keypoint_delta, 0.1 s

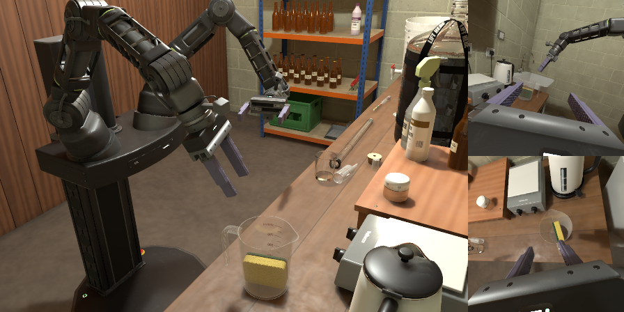R -12 427 750, 44 90 -2, -37 16 -91, 60. L 61 429 1121, -29 0 -96, -96 -1 29, 109. Camera 1512, -2 44 90, 100 4 0

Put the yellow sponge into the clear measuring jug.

done
